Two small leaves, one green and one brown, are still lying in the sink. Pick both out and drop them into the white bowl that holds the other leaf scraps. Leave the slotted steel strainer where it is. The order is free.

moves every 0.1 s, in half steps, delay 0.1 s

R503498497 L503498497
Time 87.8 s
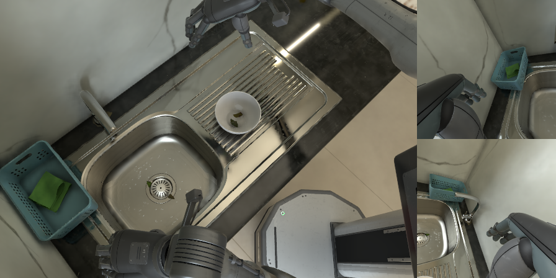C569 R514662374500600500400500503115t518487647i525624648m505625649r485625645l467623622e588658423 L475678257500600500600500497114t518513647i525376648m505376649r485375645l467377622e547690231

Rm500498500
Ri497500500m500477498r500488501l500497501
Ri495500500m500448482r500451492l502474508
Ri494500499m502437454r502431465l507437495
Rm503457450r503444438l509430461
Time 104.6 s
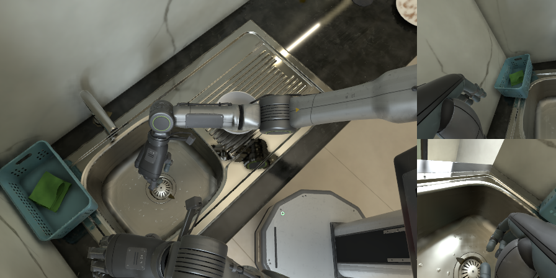C569 R473765313514599495453502412012t520535628i521577630m507552588r488548578l475547571e558704344 L470677255491600503600509495114t518513647i525376648m505376649r485375645l467377622e548692230

R508606465500510506500
R509584486498510507500
R507560496500510508500
hold
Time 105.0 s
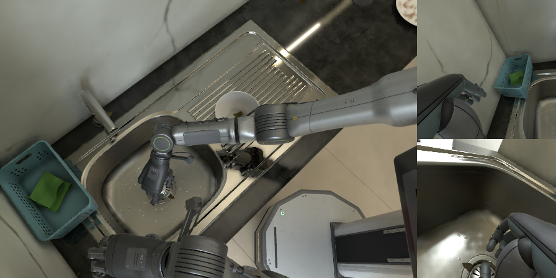C569 R474783306515599493450502414012t520535628i521577630m507552588r488548578l475547571e555703337 L471677255491600503600509495114t518513647i525376648m505376649r485375645l467377622e548692230

hold
hold
R504498499
R504498499
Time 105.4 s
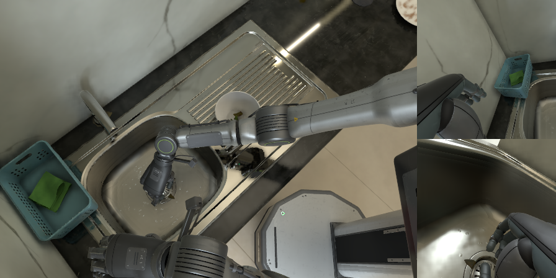C569 R474787306512599493447500415012t520535628i521577630m507552588r488548578l475547571e556704337 L471677255491600503600509495114t518513647i525376648m505376649r485375645l467377622e548692230

R504498499
R510514496500498500500
R519534491
R523546487500496500500
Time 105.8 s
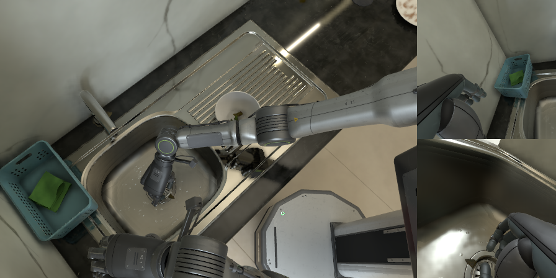C569 R474789306512599493447500415012t520535628i521577630m507552588r488548578l475547571e556704337 L471677255491600503600509495114t518513647i525376648m505376649r485375645l467377622e548692230

R523544487
R516532491500498503500
R512526495500500506500
R509520498e467460487
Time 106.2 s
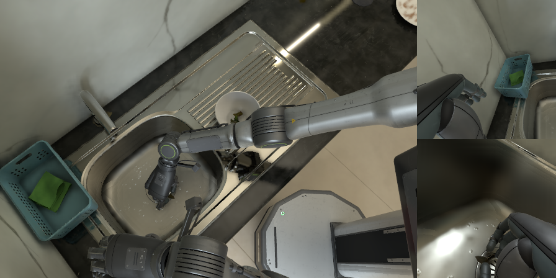C569 R477796304512599493449500414012t520535628i521577630m507552588r488548578l475547571e553700334 L470677255491600503600509495114t518513647i525376648m505376649r485375645l467377622e548692230

R511518500500500508500e474468489
R510510502
Rt500500501i500500501
Rt499503502i500496501
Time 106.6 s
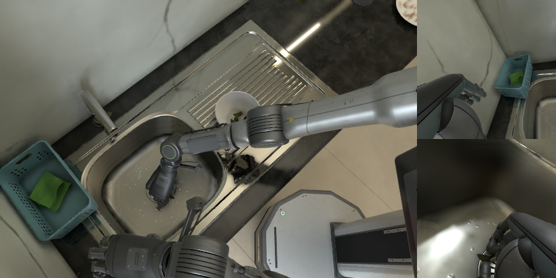C569 R476799304507599493449498414011t521536626i521576629m507552588r488548578l475547571e549695333 L471677255491600503599509495114t518513647i525376648m505376649r485375645l467377622e548692230

hold
Ri500496501
Rt500502502i500496501
Ri500496501
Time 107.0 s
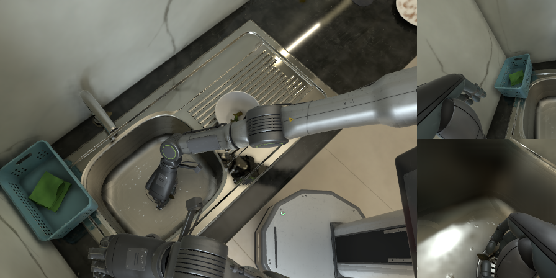C569 R476799304507600493449498414006t521539627i522572629m507552588r488548578l475547571e548695332 L471677255491600503600509495114t518513647i525376648m505376649r485375645l467377622e548692229

Ri500496501
Rt499502501i500496501
Ri500496501
Rt500499500i500500501
